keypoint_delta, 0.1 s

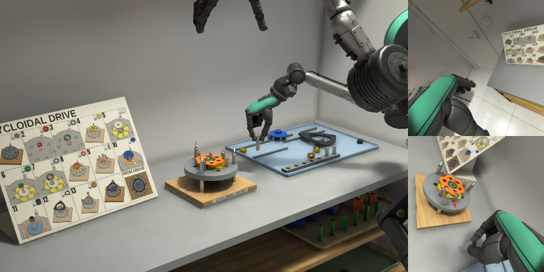R 163 649 1811, 0 100 0, -100 0 9, 1, tips 15 36 125, 16 57 126, 6 45 63, -11 42 56, -22 41 51. L 52 207 1199, 0 100 -1, 100 0 3, 96, tips 15 12 123, 21 -106 124, 4 -106 125, -13 -107 122, -28 -104 102. Base. Camera 1572, 0 34 94, 100 0 0

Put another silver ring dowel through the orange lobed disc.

R452489478493501500502501500t501511497i502490497m500500500r500500500l501499501 L500500500500500499500500500 B500500500
